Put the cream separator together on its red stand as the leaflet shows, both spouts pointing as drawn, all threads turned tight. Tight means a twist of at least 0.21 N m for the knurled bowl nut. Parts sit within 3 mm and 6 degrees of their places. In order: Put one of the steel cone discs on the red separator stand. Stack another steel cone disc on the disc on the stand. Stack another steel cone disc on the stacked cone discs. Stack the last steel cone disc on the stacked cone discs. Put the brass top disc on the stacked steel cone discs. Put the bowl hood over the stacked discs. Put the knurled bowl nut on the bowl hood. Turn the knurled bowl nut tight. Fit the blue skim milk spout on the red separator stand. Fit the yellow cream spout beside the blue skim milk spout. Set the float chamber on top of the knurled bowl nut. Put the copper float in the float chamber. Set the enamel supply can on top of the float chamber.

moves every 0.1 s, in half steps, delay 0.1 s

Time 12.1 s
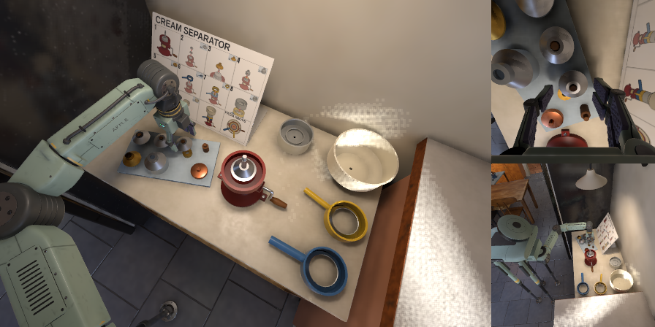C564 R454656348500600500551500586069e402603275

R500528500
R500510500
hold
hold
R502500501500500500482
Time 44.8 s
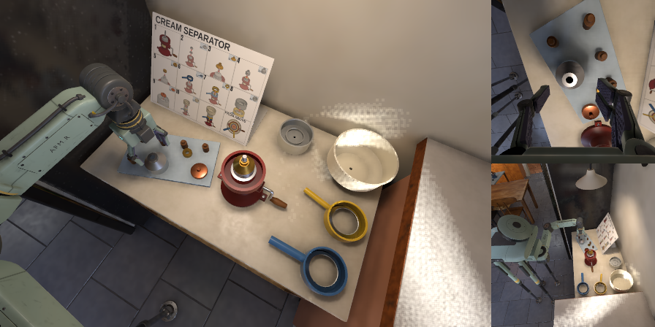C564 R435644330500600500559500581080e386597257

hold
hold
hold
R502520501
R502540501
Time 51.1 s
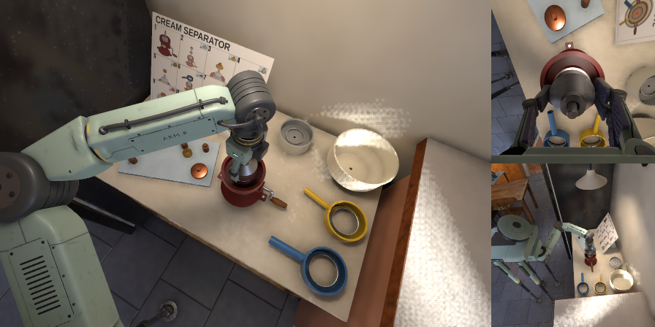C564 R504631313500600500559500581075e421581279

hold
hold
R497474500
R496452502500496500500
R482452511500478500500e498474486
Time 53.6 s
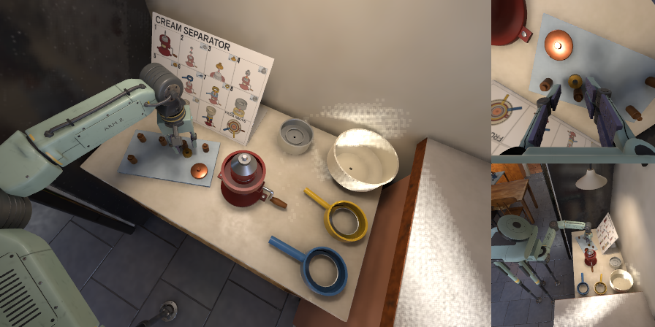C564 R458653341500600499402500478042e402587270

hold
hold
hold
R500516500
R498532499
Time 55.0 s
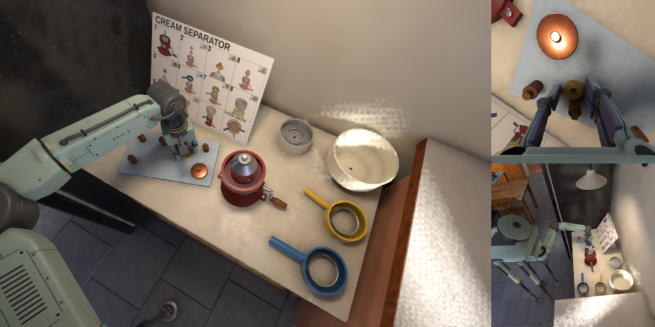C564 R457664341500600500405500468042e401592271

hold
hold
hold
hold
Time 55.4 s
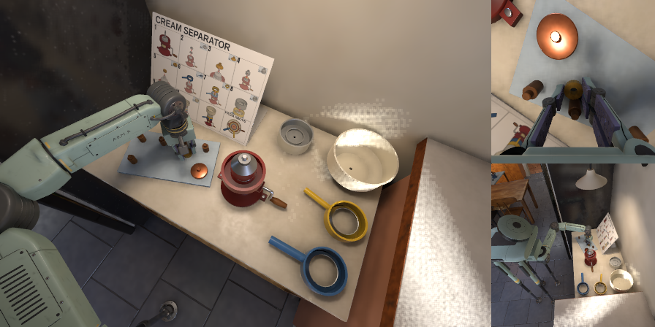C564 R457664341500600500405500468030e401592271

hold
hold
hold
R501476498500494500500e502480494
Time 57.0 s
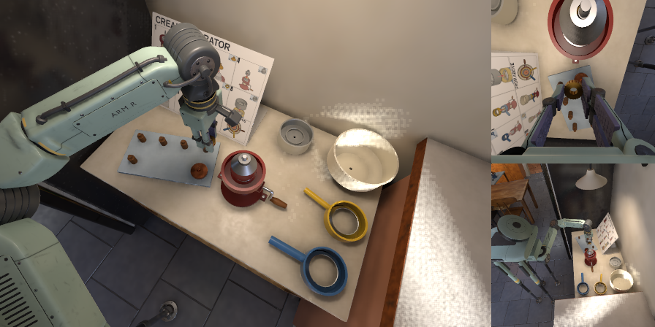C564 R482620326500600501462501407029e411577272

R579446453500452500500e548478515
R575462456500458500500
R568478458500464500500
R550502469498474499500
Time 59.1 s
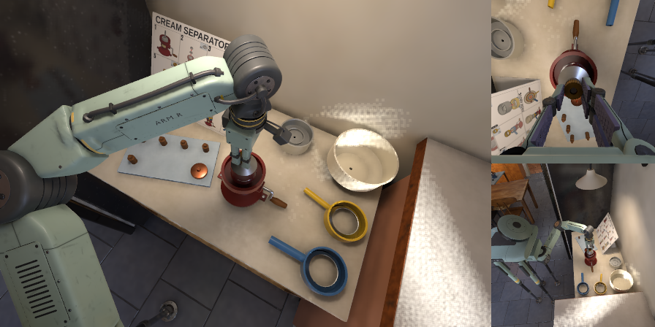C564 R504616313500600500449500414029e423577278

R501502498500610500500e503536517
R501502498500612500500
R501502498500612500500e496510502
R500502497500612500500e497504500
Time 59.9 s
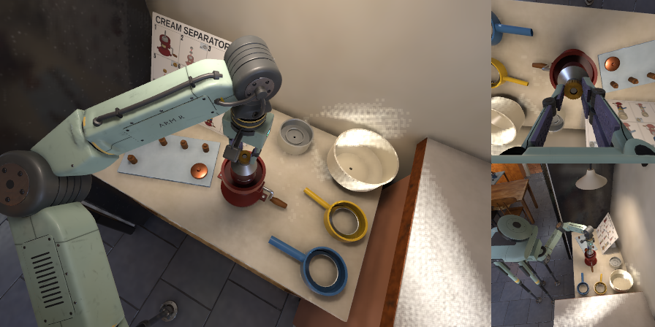C564 R504616313500600500413500549029e424583282

R498502499500614500500e500506503
R498502499499610502500e500496497
R498502499499610502500e500500500
R498502499500610500500e500506503
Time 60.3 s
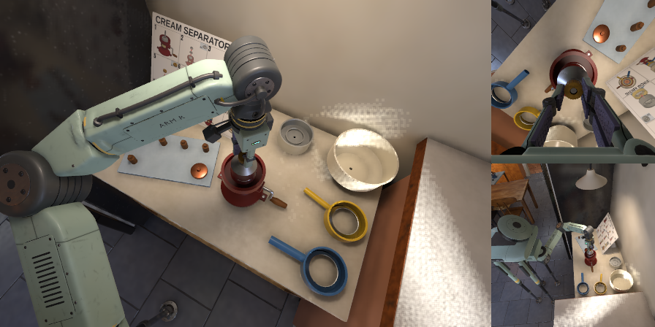C564 R504616313500600500473500596029e424584282

R498502499500612500500e499504502
R498502499500610500500e500506503
R499502502500610500500e501494498
R499502502500610500500e500500500
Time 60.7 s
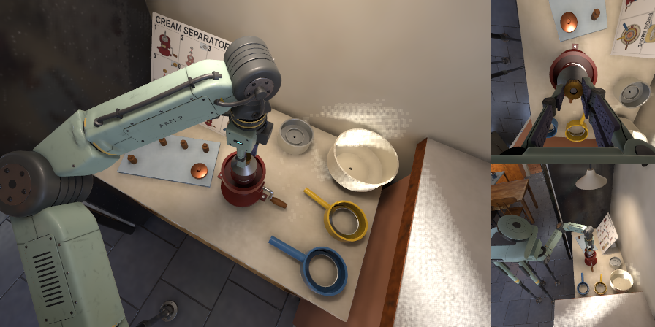C564 R504616313500600500549500587029e424584282

R499502502500612500500e498498499
R499502502500610500500e500500500
R500500500500608500500e500502500
R500500500500610500500e503496500
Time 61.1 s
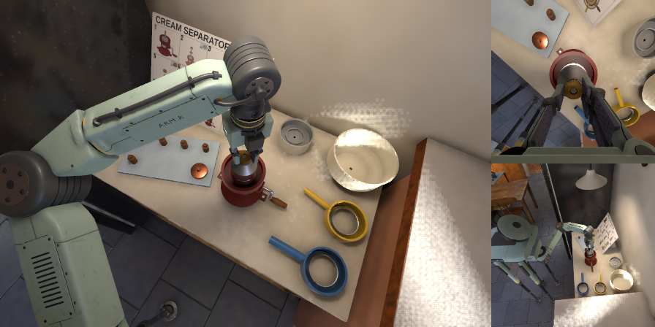C564 R503616313500600500593500537029e424584282

R500500500500610500500e500506503
R500500500500610500500e498498499
R502500501500612500500e500500500
R502500501500610500500
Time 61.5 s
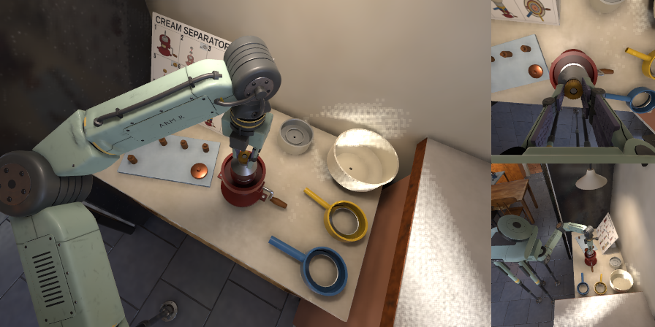C564 R503616313500600500592500460029e424584282

R502500501500602500500e505526511
R500500500500568500500
hold
R501500498500504500500
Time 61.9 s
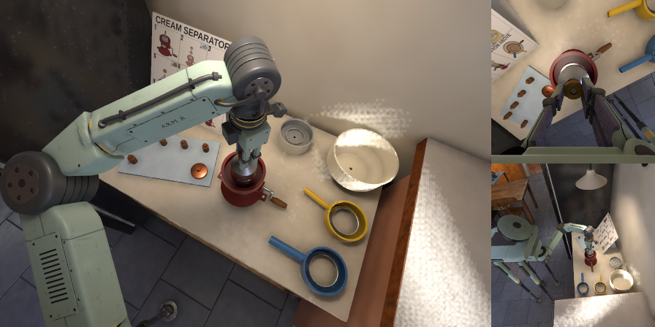C564 R503616313500600500546500411029e424587283

hold
R501500498500500500510
R501500498500500500509
hold
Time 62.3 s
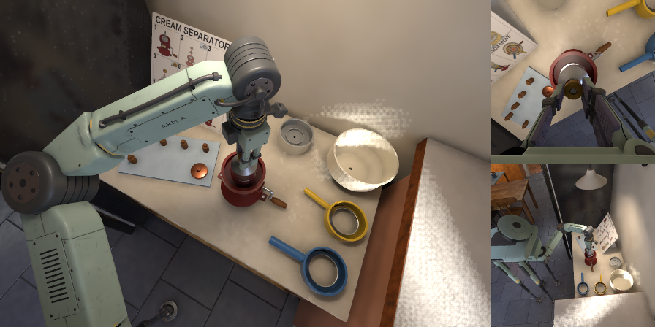C564 R504616313500600500546500411033e424587284

hold
R499500502500492500500
R499500502500456500500e496486495
R500500500500416500500
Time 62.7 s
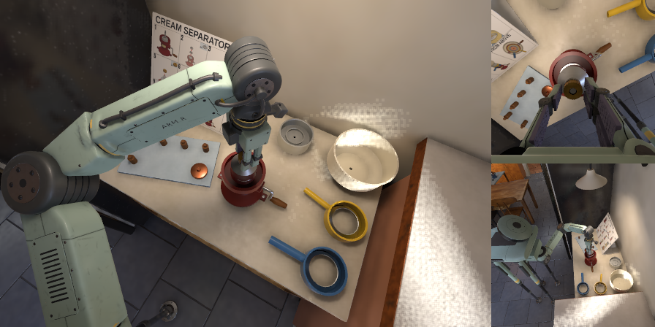C564 R504616313500600500550500413038e425587284

R500500500500394500500e493468485
R500500500500388500500
R500500500500386500500e494462481
R500500497500388500500
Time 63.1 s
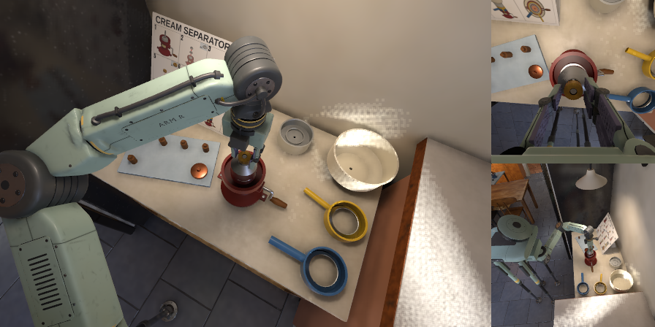C564 R504616313500600500595500470038e424582281

R498500499500390500500e497460478
R500500500500390500500e498482489
R500498500500388500500
R500500500500390500500e499508504
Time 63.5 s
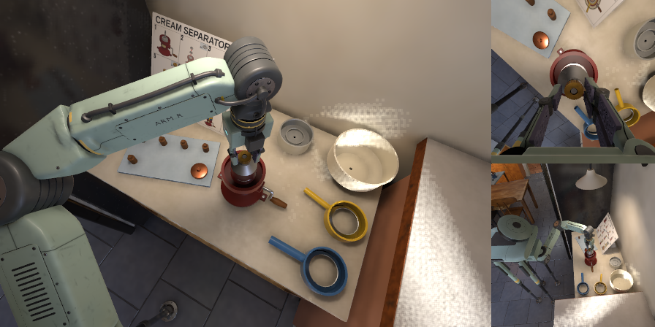C564 R503617313500600500588501547038e423575278

R500500500500390500500
R501500498500390500500e499508504
R500498500500388500500
R500500500500388500500e500506503
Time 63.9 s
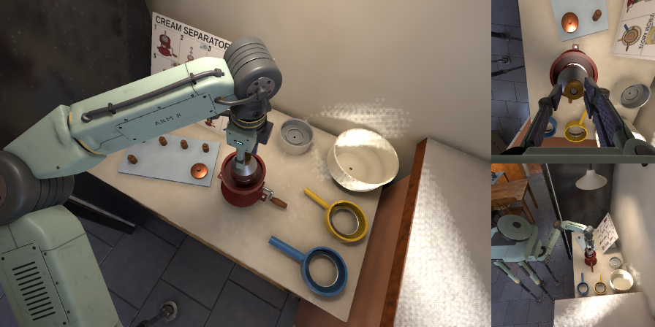C564 R504616313500600500530500595038e423575278

R500500500500386500500
R503502500500388500500e500506503
R502500501500388500500
R502500501500390500500e500500500
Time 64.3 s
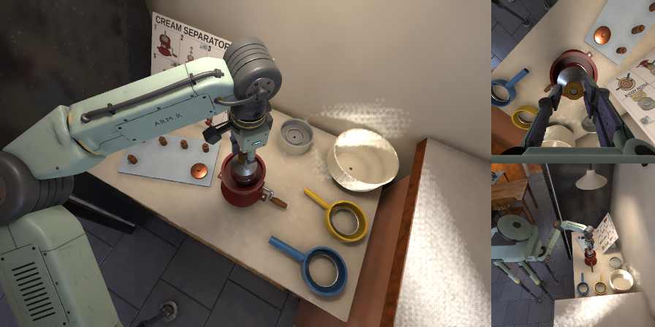C564 R504616313500600500453500588038e423575278

R499500502500388500500e500496497
R500500500500390500500e499504502
R500500500500390500500e500500500
R500500500500390500500e500502503
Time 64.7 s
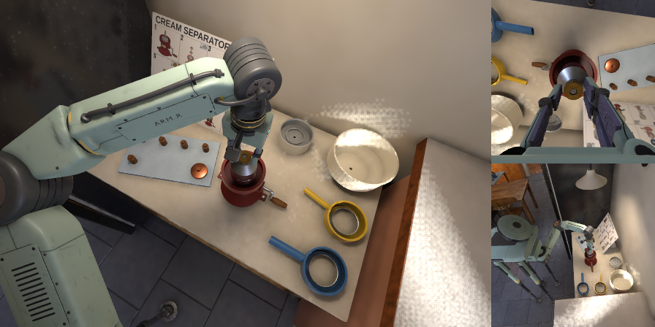C564 R504616313500600500404500528038e423575277

R500500500500390500500e500498500
R500500500500390500500e500502500
R500500500500390500500e498500499
R499500502500394500500e498500499
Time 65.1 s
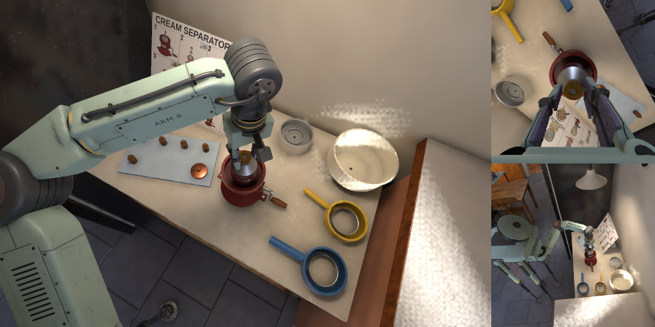C564 R504616313500600500408500462038e423575278

R499500502500432500500
R500500500500474500500
hold
R500500500500500500462
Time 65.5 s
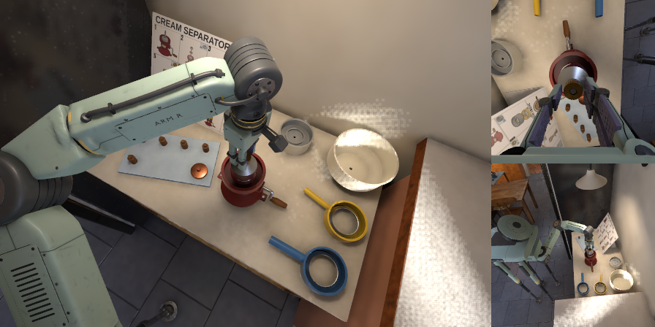C564 R504616313500600500438500422038e423575277

hold
hold
hold
hold
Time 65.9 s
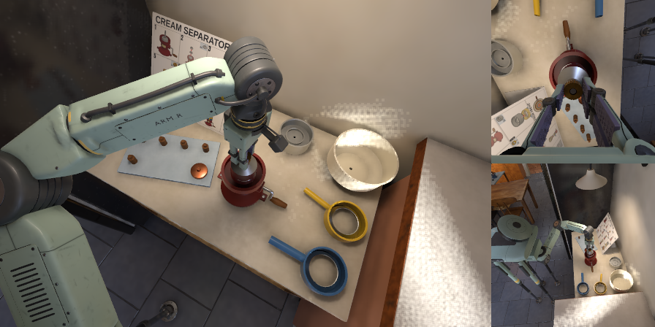C564 R504616313500600500438500422030e423575277

hold
R500500500500508500500
R500500500500544500500
R500500500500584500500
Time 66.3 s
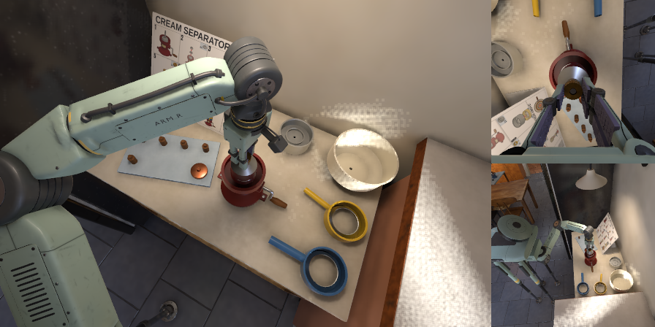C564 R504616313500600500437500423029e423575277

R501500498500606500500e503538520
R501500498500612500500
R501500498500612500500e505534516
R501500498498610499500e502514507
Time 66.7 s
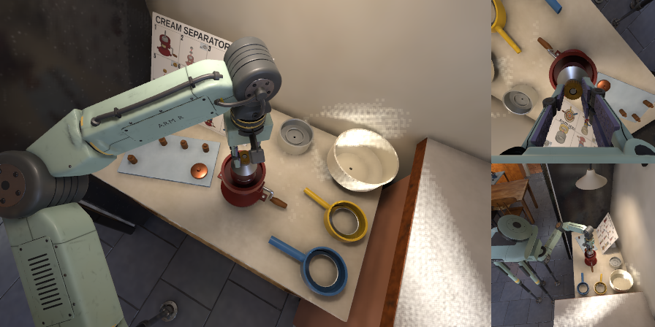C564 R504616313500600500401500488029e423582281

R501500498500610500500e500500500
R501500498500610500500e502500501
R501500498500612500500e500498500
R501500498500612500500e500506503
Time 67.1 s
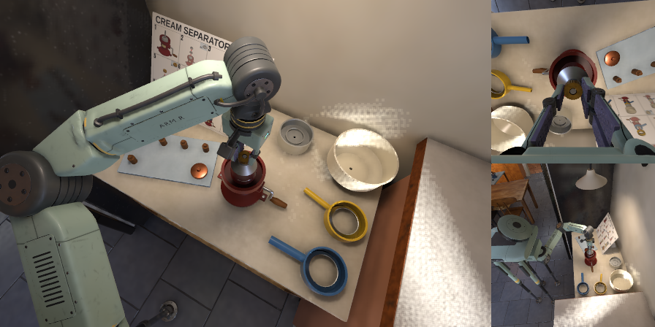C564 R504617313500600500421500561029e424584282

R501500498500612500500e500494497
R500500497500612500500e500500500
R500500497500610500500e501494498
R500500497499610502500e498500499
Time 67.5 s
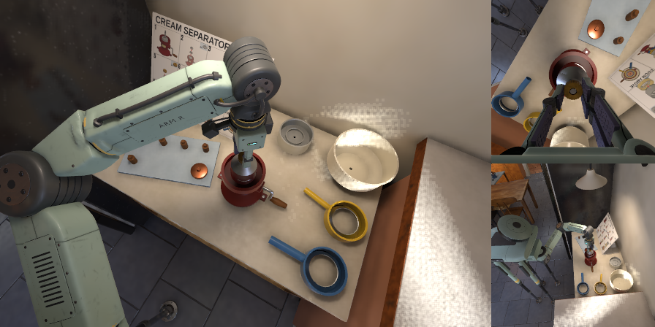C564 R504617313500600500488500599029e424584282

R500500497500612500500e502502501
R500500497500610500500e501496498
R500500497500610500500e502502501
R500500497500610500500e500494497
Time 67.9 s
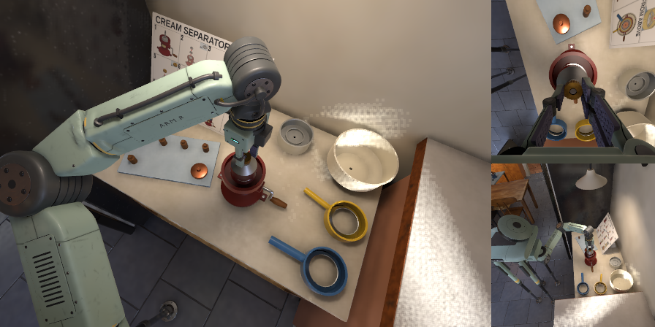C564 R504617313500600500562500578029e424584282

R498500499500610500500e500500500
R498500499500612500500e498496499
R498500499500610500500e500498500
R498500499500612500500e502508504
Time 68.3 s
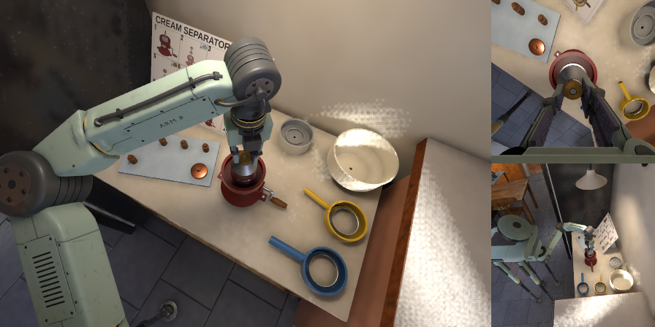C564 R504617313500600500599500512029e424584282

R500500500500612500500e500500500
R500500500500610500500e500500500
R500500500500610500500
R500500500500604500500e506526512
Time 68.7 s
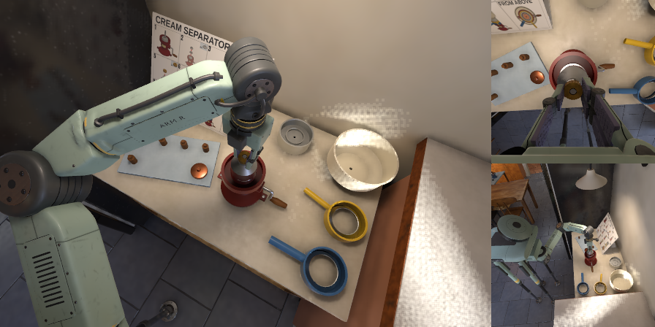C564 R504617313500600500578500438029e424584282

R500500500500566500500
R500500500500528500500
hold
hold
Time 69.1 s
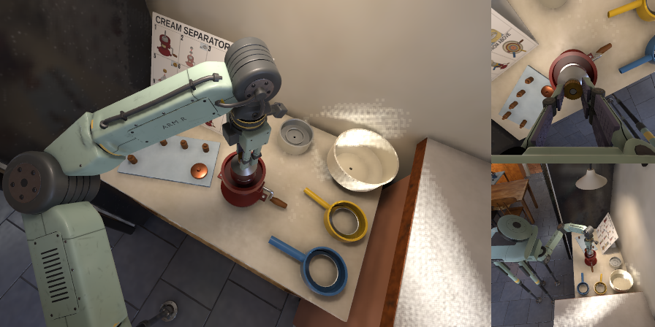C564 R504617313500600500548500412029e425588284

R500500500500500500510
R500500500500500500509
hold
hold
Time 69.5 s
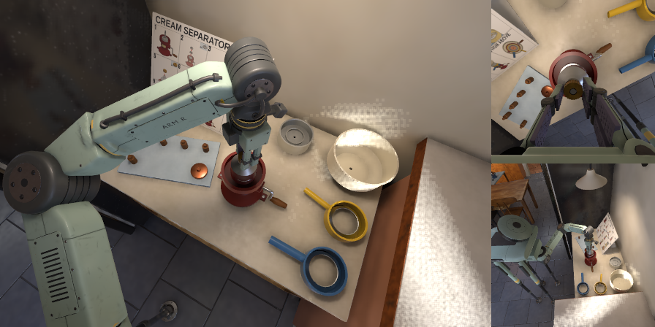C564 R504617313500600500548500412036e425588284

R500500500500494500500
R500500500500456500500
R500500500500416500500e494476488
R498500499500394500500
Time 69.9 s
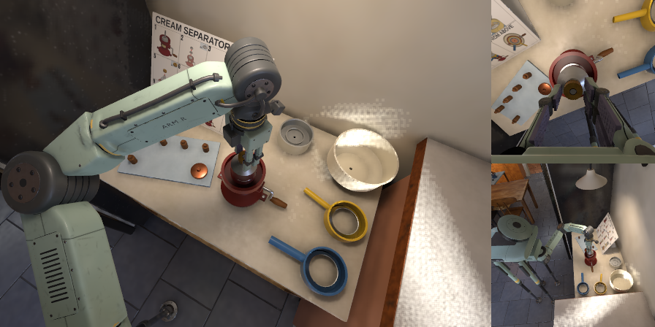C564 R504617313500600500565500424038e424587284

R498500499500392500500e493464482
R500500500500390500500
R500498500500388500500e497460480
R500500500500390500500
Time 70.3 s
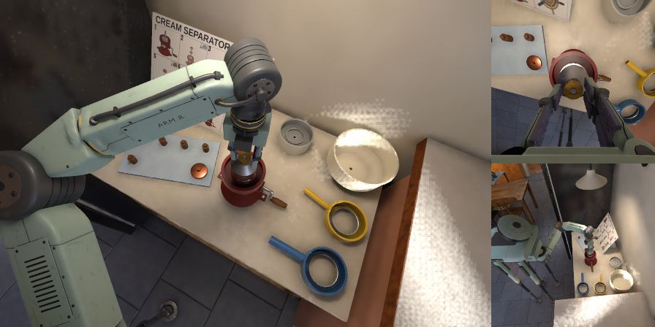C564 R504617313500600500598500481038e423581280

R498500499500390500500
R500500500500390500500e499490494
R501498498500388500500e497502500
R501500498500392500500
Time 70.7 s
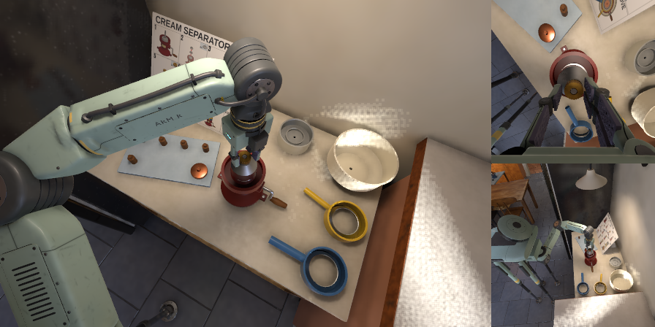C564 R504617313500600500577500564038e423575278

R500500500500390500500e499502502
R500500500500390500500e497504500
R502500501500388500500
R500500500500390500500e501498498
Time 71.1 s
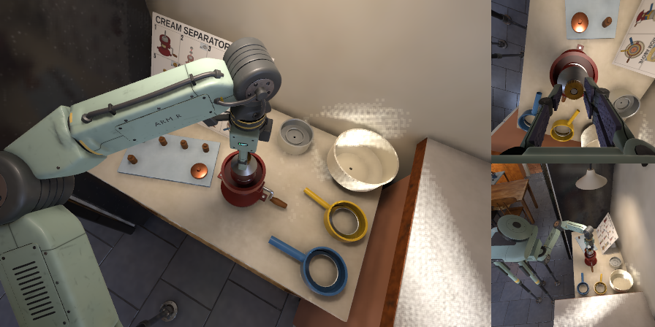C564 R504617313500600500509500600038e423576278

R500498500500390500500
R500502500500390500500e499508504
R502500501500390500500
R503502500500390500500e500506503
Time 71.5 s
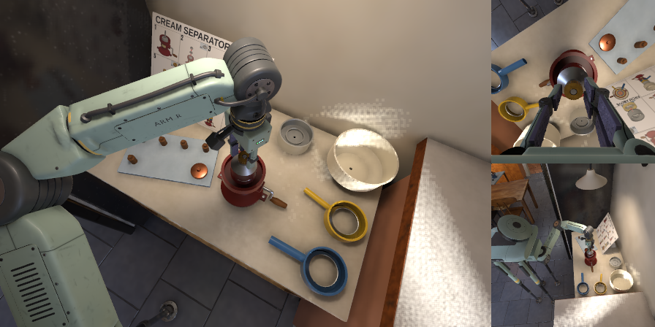C564 R504617313500600500436500577038e423575277

R500500500500390500500
R500500500500392500500e500506503
R499498502500390500500
R500500500500390500500e499506504
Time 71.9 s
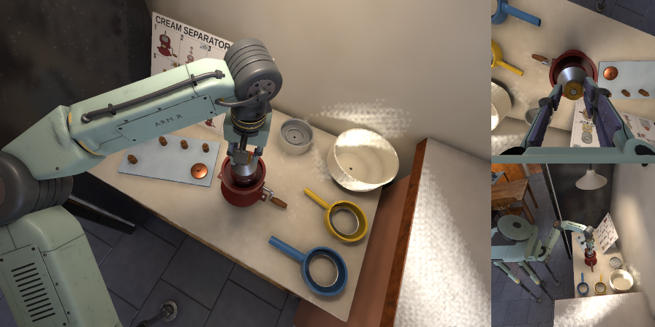C564 R504617313500600500402500519038e423575277

R499500502500390500500
R500502500500388500500e499508504
R500500500500396500500
R500500500500434500500
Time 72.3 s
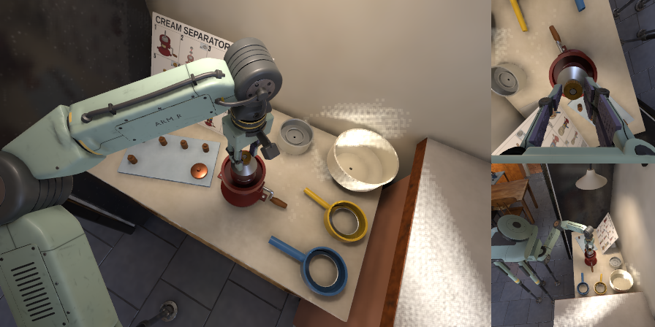C564 R504617313500600500423500437038e423575277

R500498500500472500500
R500500500
R500500500500500500462
hold
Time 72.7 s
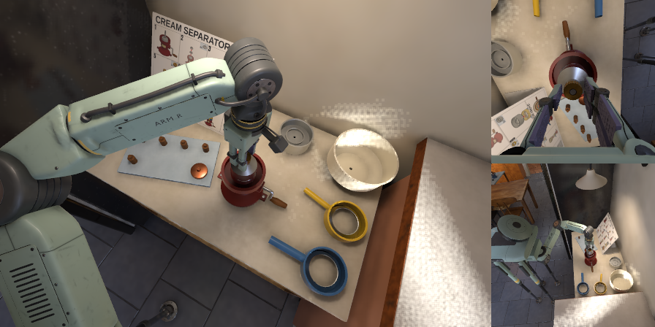C564 R504617313500600500438500422038e423574277

R500500500
hold
hold
hold
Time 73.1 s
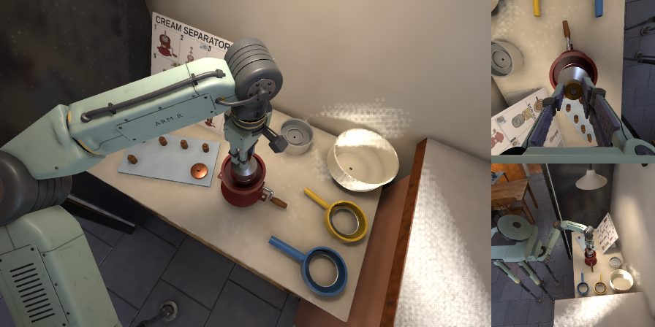C564 R504617313500600500437500422030e423574277

R498500499500508500500
R498500499500544500500
R498500499500584500500e499530514
R498500499500608500500
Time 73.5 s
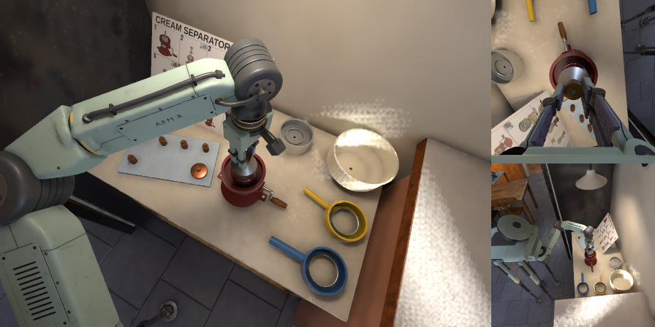C564 R504617313500600500429500429029e423576278

R498500499500612500500e504534518
R500500500500612500500
R500500500500610500500e503524512
R501500498500610500500e500506503
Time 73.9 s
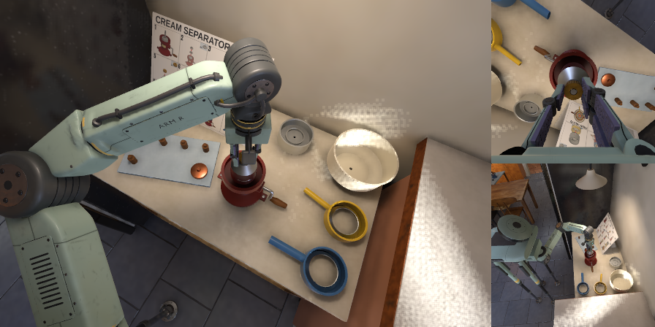C564 R504617313500600500400500509029e423583281

R501500498500610500500e502502501
R500500500500612500500e500494497
R500500500500612500500e500500500
R500500500500612500500e497498498
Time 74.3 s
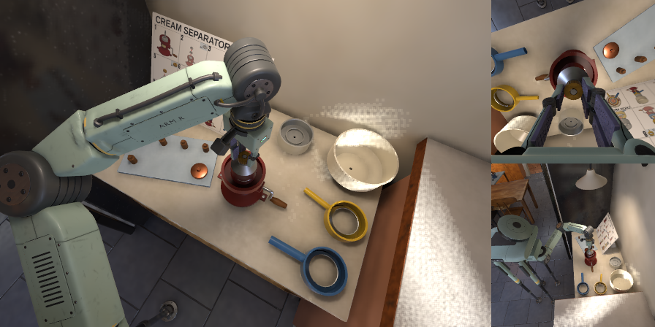C564 R504617313500600500428500569029e424584282

R501500498500610500500e500500500
R501500498500610500500e502502501
R501500498500610500500e500500500
R501500498500612500500e500506503
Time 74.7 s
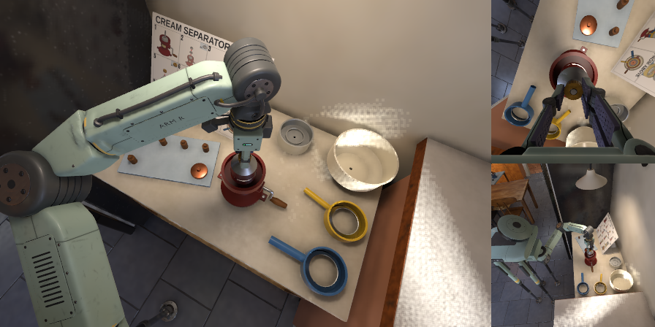C564 R503617313500600500508500600029e424584282

R501500498500612500500e500500500
R501500498500612500500e500500500
R501500498500612500500e500502500
R501500498500610500500e498498499
